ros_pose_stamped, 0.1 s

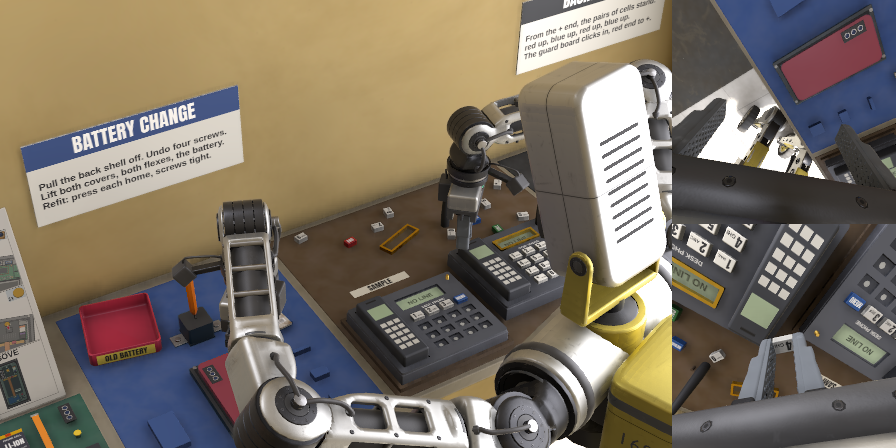R 394 -204 93, 0 0 -100, -44 90 0, 19. L 410 280 187, 0 0 -100, 45 -89 0, 110. Base. Camera -405 1052 1235, 52 -61 -60, -77 -64 -1
right_pose: {position: {x: 0.3935, y: -0.2036, z: 0.0929}, orientation: {x: 0.225, y: -0.974, z: 0.001, w: 0.001}}
right_gripper: {position: 0.0187}
left_pose: {position: {x: 0.4097, y: 0.2796, z: 0.1865}, orientation: {x: 0.973, y: 0.231, z: 0.001, w: 0.001}}
left_gripper: {position: 0.1100}
base: {forward: 0.0000, left: 0.0000, turn_left: 0.000}

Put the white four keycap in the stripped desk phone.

right_pose: {position: {x: 0.3795, y: -0.1453, z: 0.0943}, orientation: {x: 0.104, y: -0.995, z: -0.002, w: -0.002}}
right_gripper: {position: 0.0000}
left_pose: {position: {x: 0.4097, y: 0.2797, z: 0.1864}, orientation: {x: 0.973, y: 0.231, z: 0.001, w: 0.001}}
base: {forward: -0.0001, left: 0.0000, turn_left: 0.000}
